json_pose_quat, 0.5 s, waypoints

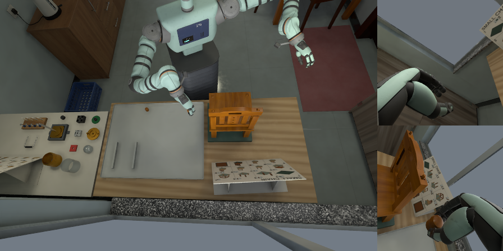R 556 -183 1182, -1 0 -100, 96 29 -1, 16, tips 12 23 104, 18 53 106, 3 50 105. L 522 440 1163, 38 24 -90, -90 -16 -42, 23, tips 13 -22 105, 17 -57 105, 4 -57 105. Base. Camera 979 -224 2007, -39 1 -92, 32 94 -12
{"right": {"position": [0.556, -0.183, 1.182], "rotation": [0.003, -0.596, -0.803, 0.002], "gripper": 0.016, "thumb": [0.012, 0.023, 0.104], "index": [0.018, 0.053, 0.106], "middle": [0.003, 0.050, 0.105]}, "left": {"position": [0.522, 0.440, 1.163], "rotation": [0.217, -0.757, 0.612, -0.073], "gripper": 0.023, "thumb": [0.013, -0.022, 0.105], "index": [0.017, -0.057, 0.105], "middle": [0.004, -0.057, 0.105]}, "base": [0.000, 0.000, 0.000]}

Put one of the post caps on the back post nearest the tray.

{"right": {"position": [0.596, -0.086, 1.231], "rotation": [-0.001, -0.447, -0.895, -0.001], "gripper": 0.002, "thumb": [0.015, 0.034, 0.101], "index": [0.017, 0.042, 0.102], "middle": [0.003, 0.048, 0.104]}, "left": {"position": [0.521, 0.441, 1.163], "rotation": [0.216, -0.757, 0.613, -0.073]}}
